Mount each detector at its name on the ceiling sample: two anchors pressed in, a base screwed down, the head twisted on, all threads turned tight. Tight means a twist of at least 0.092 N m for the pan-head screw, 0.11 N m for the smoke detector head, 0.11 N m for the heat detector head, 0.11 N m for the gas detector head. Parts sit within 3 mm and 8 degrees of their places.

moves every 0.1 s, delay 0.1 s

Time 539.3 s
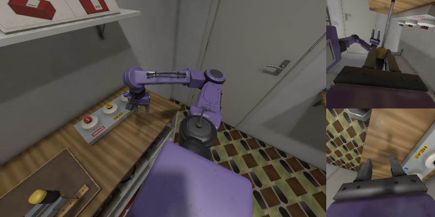C549 R472615344500600500400500505050e554571355 L416612255545506589411500545028e414579131 E438549

R500500500 B500500412
B500500415
B500500418
B500500421
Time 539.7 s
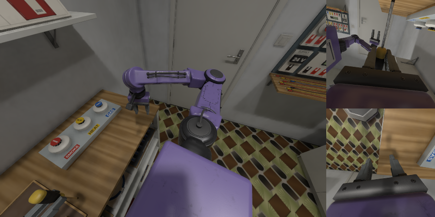C549 R472615344500600500400500505050e554571355 L416612255545506589411500545028e414579131 E438549

B500500426
B500500431
B500500437
B500500443
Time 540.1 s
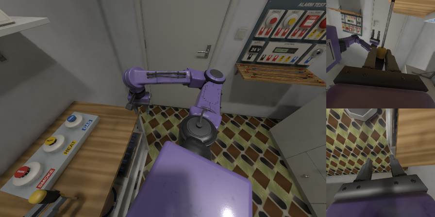C549 R472615344500600500400500505050e554571355 L416612255545506589411500545028e414579131 E438549

B500500449
R499500499 B500500456
B500500464
B500500472
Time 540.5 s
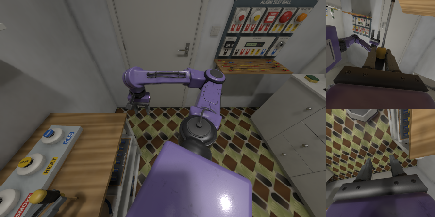C549 R472615344500600500400500505050e554571355 L416612255545506589411500545028e414579131 E438549

L499500499 B500500479
B500500487
R499499499 L499500498
hold
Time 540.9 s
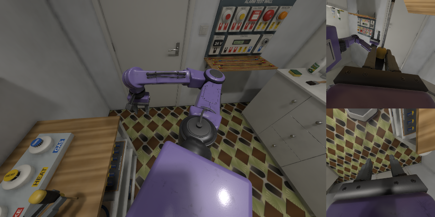C549 R472615344500600500400500505050e554571355 L416612255545506589411500545028e414579131 E438549

hold
R500500500
hold
hold
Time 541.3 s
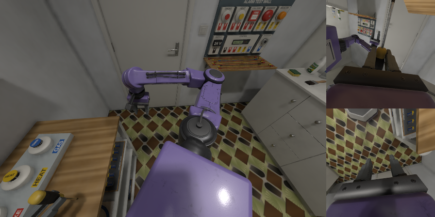C549 R471615344500600500400500505050e554571355 L416612255545506589411500545028e414579131 E438549

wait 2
L500500500
L501501502499502501500
L503502505497505502500
L505505509495508503500
L508508514492511504500e484499521
